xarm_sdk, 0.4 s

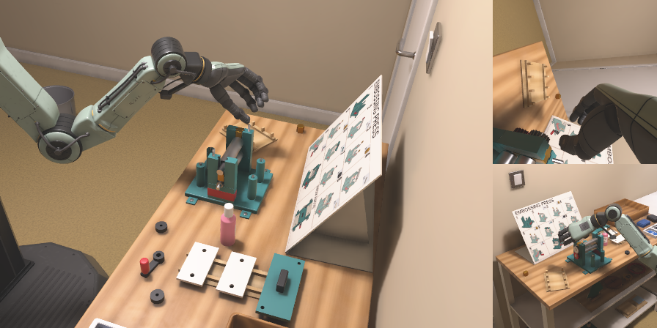R 663 308 168, 73 -2 -68, 6 100 4, 36, tips 28 31 149, 27 82 150, 5 88 150, -16 89 145. Camera 938 -666 774, -22 76 -61, 95 31 5
arm.set_servo_cartesian([663.1, 308.3, 167.8, 176.3, 46.7, 173.7])
arm.set_gripper_position(263)
arm.move_thumb(27.7, 30.6, 148.8)
arm.move_index(27.1, 82.4, 150.3)
arm.move_middle(5.2, 88.5, 149.6)
arm.move_ring(-16.3, 88.7, 145.3)

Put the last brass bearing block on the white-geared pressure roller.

arm.set_servo_cartesian([703.0, 416.1, 137.6, 177.7, 51.5, 183.5])
arm.set_gripper_position(259)
arm.move_thumb(27.9, 29.9, 148.7)
arm.move_index(27.0, 82.5, 150.3)
arm.move_middle(6.0, 88.4, 149.9)
arm.move_ring(-16.3, 88.9, 145.3)
